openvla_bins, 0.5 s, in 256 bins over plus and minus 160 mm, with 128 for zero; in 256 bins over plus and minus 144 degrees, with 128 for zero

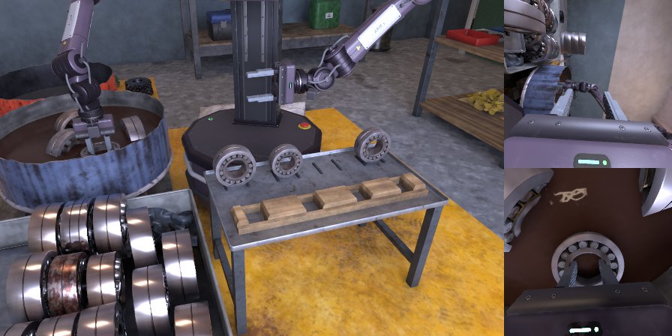R -476 -46 1178, 2 85 52, 96 -17 24, 40. L -3 -223 1022, -96 16 -23, -2 -85 -52, 58. Base. Camera 872, -1 -85 -52

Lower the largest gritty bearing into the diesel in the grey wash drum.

128 177 160 128 128 128 138 128 128 128 128 128 128 134 128 128 128
